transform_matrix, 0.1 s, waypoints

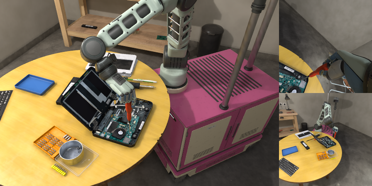R 706 304 958, -1 12 -99, -56 82 11, 2, tips 14 33 104, 16 62 108, 4 34 53, -8 32 49, -18 32 45. Camera 917 862 1523, -32 -68 -66, -91 42 0
matrix: -0.829 -0.559 -0.008 0.706 -0.556 0.822 0.124 0.304 -0.063 0.107 -0.992 0.958; gripper: 0.002; thumb: 0.014 0.033 0.104; index: 0.016 0.062 0.108; middle: 0.004 0.034 0.053; ring: -0.008 0.032 0.049; little: -0.018 0.032 0.045

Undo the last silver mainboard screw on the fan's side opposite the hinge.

matrix: -0.998 -0.040 0.057 0.702 -0.033 0.994 0.108 0.302 -0.061 0.106 -0.992 0.979; gripper: 0.000; thumb: 0.015 0.045 0.099; index: 0.016 0.050 0.106; middle: 0.004 0.034 0.054; ring: -0.008 0.032 0.050; little: -0.018 0.032 0.046
